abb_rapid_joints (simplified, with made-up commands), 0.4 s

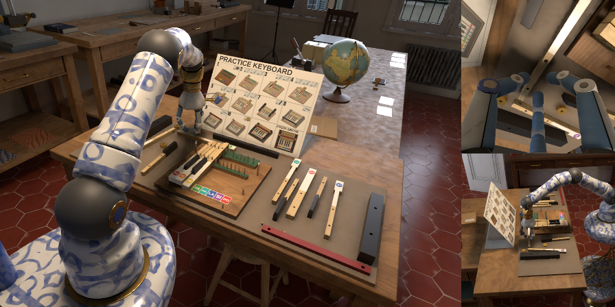R joints -10 49 14 65 -11 66 -157, 620 177 59, 0 1 -100, -100 -1 0, 29, tips 0 -23 147, 20 12 147, -19 11 146. Torso joints 495. Base. Camera -172 -371 585, 75 37 -55, 47 -88 5
MoveAbsJ [-10.0,49.4,13.9,65.4,-11.1,66.3,-156.7], v10, fine, tool0;
g_MoveTo 29.2;
Set_thumb [0.0,-22.7,146.8];
Set_index [19.8,11.5,146.8];
Set_middle [-19.2,11.1,146.4];
Set_torso [494.8];
Set_base [0.0,0.0,0.0];

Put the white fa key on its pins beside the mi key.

MoveAbsJ [-10.2,51.2,13.7,67.2,-11.7,62.8,-156.1], v80, fine, tool0;
g_MoveTo 29.0;
Set_thumb [0.0,-22.6,146.8];
Set_index [19.7,11.5,146.8];
Set_middle [-19.5,11.4,146.3];
Set_base [0.0,0.1,0.0];
